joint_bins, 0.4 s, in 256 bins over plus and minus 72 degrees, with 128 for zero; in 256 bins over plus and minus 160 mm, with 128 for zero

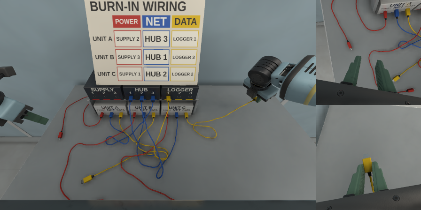R joints 109 51 -100 83 59 -83 103, 597 -454 115, 23 -46 -86, -91 -42 -1, 16. L joints 104 86 -77 127 86 -78 21, 414 383 203, 30 -10 -95, -34 -94 -1, 30. Torso joints 453. Base. Head 0 48. Camera 164 0 547, 67 0 -74, 0 -100 0

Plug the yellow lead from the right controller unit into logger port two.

141 141 128 149 131 123 116 0 128 128 128 128 128 128 128 70 127 128 128 128 128 128
